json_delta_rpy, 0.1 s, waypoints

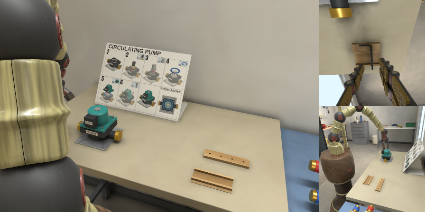R 370 572 64, -9 33 -94, -96 -28 0, 40. Base. Camera -78 -266 618, 72 49 -49, 58 -81 4

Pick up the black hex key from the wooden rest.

{"arm": {"position": {"x": -2.6, "y": 5.9, "z": -26.1}, "rotation": {"roll": 0.0, "pitch": -0.1, "yaw": 0.1}, "grip": 0.17}}
